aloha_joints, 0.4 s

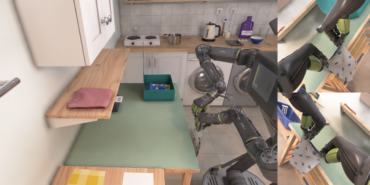R joints 90 37 -127 138 1 -66 104, 376 -48 923, 26 15 -95, 83 47 30, 0, tips 15 40 124, 21 51 126, 4 48 126, -12 47 122, -27 49 109. L joints 60 43 -94 135 6 -69 75, 382 42 918, 25 -13 -96, -84 47 -28, 0, tips 16 -36 125, 22 -49 125, 5 -45 125, -13 -47 122, -28 -49 109. Torso joints 459. Base. Camera 667 852 1625, 6 -86 -51, -100 -5 -3
[1.047, 0.758, -1.636, 2.365, 0.112, -1.199, 1.302, 0.00, 0.016, -0.036, 0.125, 0.022, -0.049, 0.125, 0.005, -0.045, 0.125, -0.013, -0.047, 0.122, -0.028, -0.049, 0.109, 1.573, 0.648, -2.214, 2.401, 0.019, -1.155, 1.808, 0.00, 0.015, 0.040, 0.124, 0.021, 0.051, 0.126, 0.004, 0.048, 0.126, -0.012, 0.047, 0.122, -0.027, 0.049, 0.109, 0.459, 0.000, 0.000, 0.000]

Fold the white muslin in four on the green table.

[0.984, 0.766, -1.635, 2.340, 0.030, -1.164, 1.302, 0.00, 0.020, -0.078, 0.102, 0.018, -0.026, 0.113, 0.005, -0.036, 0.119, -0.013, -0.047, 0.122, -0.028, -0.049, 0.109, 1.506, 0.659, -2.216, 2.375, -0.062, -1.159, 1.805, 0.00, 0.020, 0.079, 0.102, 0.018, 0.026, 0.114, 0.005, 0.035, 0.119, -0.012, 0.048, 0.121, -0.027, 0.049, 0.109, 0.458, 0.000, 0.000, 0.000]
